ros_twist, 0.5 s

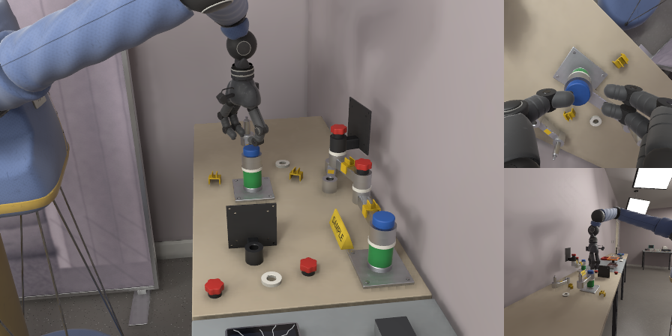R 663 -51 153, 0 4 -100, -48 87 4, 40, tips 0 -31 158, 15 32 159, -15 32 160. Base. Camera 446 -1354 712, 16 88 -44, 98 -19 -3

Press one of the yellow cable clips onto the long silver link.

twist: {linear: {x: -0.095, y: 0.069, z: 0.032}, angular: {x: -0.02, y: -0.02, z: 0.67}}
gripper: {position: 0.027}
thumb: {thumb_x: 0.000, thumb_y: 0.005, thumb_z: 0.000}
index: {index_x: 0.000, index_y: -0.007, index_z: 0.000}
middle: {middle_x: 0.000, middle_y: -0.008, middle_z: 0.000}
cmd_vel: {linear: {x: 0.000, y: 0.000}, angular: {z: 0.000}}
